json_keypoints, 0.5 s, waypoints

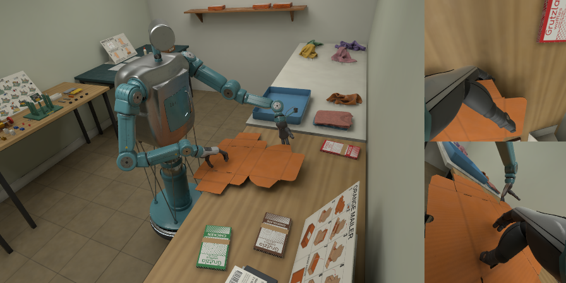R 381 -49 784, 23 23 -94, 69 65 33, 66, tips 15 6 123, 21 87 126, 4 87 125. L 704 170 837, 60 -76 -24, 15 -19 97, 96, tips 15 12 123, 21 -106 124, 4 -107 125. Base. Camera 978 -1041 1686, -44 71 -55, 87 48 -9
{"right": {"points": [353.0, -77.1, 897.6, 351.1, -77.1, 770.1, 410.3, -21.4, 798.2], "thumb": [15.4, 6.0, 123.4], "index": [21.0, 86.9, 125.7], "middle": [4.1, 87.2, 125.3]}, "left": {"points": [631.4, 260.8, 865.9, 712.5, 158.6, 892.9, 694.7, 180.6, 780.4], "thumb": [15.2, 12.3, 123.0], "index": [21.2, -105.7, 124.2], "middle": [4.0, -106.5, 125.2]}, "base": [0.0, 0.0, 0.000]}

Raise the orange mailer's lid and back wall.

{"right": {"points": [353.1, -77.2, 896.7, 351.4, -77.0, 769.2, 410.5, -21.3, 797.6], "thumb": [15.4, 6.0, 124.4], "index": [20.8, 86.6, 125.7]}, "left": {"points": [611.1, 254.6, 874.2, 695.0, 154.5, 900.9, 676.4, 176.2, 788.5], "thumb": [15.1, 12.0, 123.1], "middle": [3.7, -106.2, 125.8]}, "base": [-0.1, 0.0, 0.000]}
